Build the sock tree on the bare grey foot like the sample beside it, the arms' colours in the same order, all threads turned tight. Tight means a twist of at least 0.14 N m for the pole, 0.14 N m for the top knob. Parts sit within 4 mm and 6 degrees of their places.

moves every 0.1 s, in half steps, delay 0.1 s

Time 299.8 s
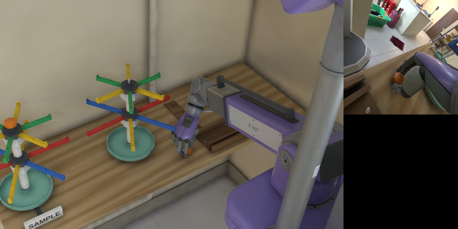C542 R525817563500600500449500414031t515522622i523568623m506568623r492532578l482532570e547758568

R510434493501496503500i500496499m500495498r500499496l501499496
R521406487499490506500t501508498i499495499m500494498r500499496l502500496
R530390483499484508500t501509498i499494499m500493498r500499496l502500496
R531384481498484510500t501511497i499494499m500493498r500499496l501500496
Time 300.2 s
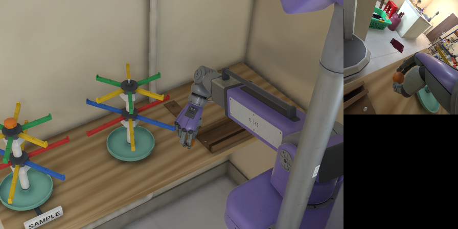C542 R528802561496600500453498412029t515524622i524568622m506568623r492530573l483531565e550748566

R523380478498486510500t501513497i499493499m500493498r500499496l501499496
R499382473498496510500t501515496i499493499m500492498r500499496l500499496
R473386468499506508500r500499496
R447396467501516507500r500499496l500500498
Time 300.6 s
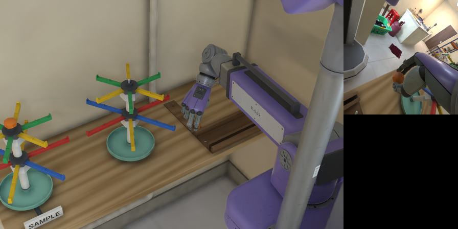C542 R530778556489599499459494409028t515524622i524567623m506568623r492529569l483530559e554729562

R429408468502524505500r500500496l500501498
R415418471502530505500
R404424475502534505500
R399430477503538503500r500500497
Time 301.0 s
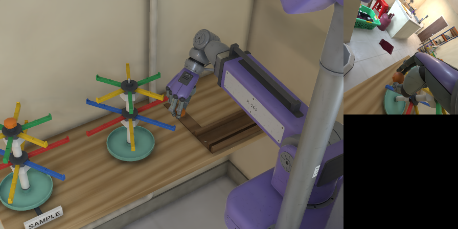C542 R514759550486599503444495418028t515524622i524567623m506568623r492529565l483531557e548713553

R397432476503540503500
R396432478503542503500
R397434489502546501500
R404440523497546497500
